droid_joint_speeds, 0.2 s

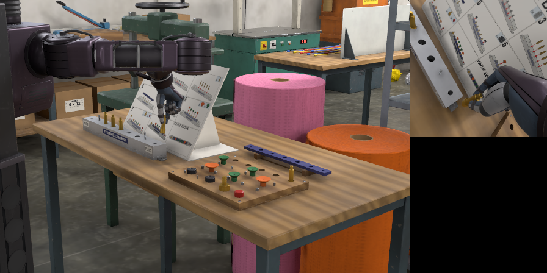R joints 95 72 -104 131 63 -71 66, 406 -230 120, -22 1 -98, 98 -3 -22, 2, tips 13 29 104, 13 49 106, 5 37 56, -9 35 50, -18 34 45. Torso joints 638. Base. Camera -1039 -1154 550, 85 46 -27, 48 -88 0

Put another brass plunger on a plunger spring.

[0.56, -1.02, -0.65, -0.32, 0.24, 0.12, 0.67, 1.00, 0.000, 0.000, 0.000, 0.000, 0.000, 0.000, 0.000, 0.000, 0.000, 0.000, 0.000, 0.000, 0.000, 0.000, 0.000, 0.005, 0.000, 0.000, 0.00]
